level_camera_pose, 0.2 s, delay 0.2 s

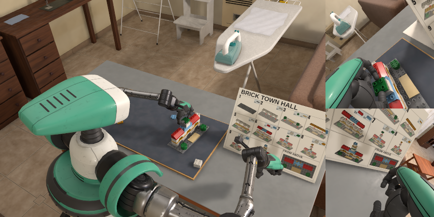R 334 1046 807, 0 100 1, 88 0 48, 19, tips 17 23 106, 17 70 108, 6 43 74, -10 40 66, -21 39 60. L 30 1041 1141, 3 100 -5, -66 -1 -75, 16, tips 17 -25 107, 17 -67 108, 7 -45 63, -10 -43 56, -22 -42 51. Base. Camera 1148, -5 64 77, 100 8 0
R584762452500600501588500548019t500500500i500500500m500500500r500500500l500500500 L507760535503600495434499425016t500500500i500500500m500500500r500500500l500500500 B500500500

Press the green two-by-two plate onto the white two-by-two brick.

R583761452500600501588499548019t500499500i500501500m500500501 L507762535507599492435499424001t500494498i501507497l501500500
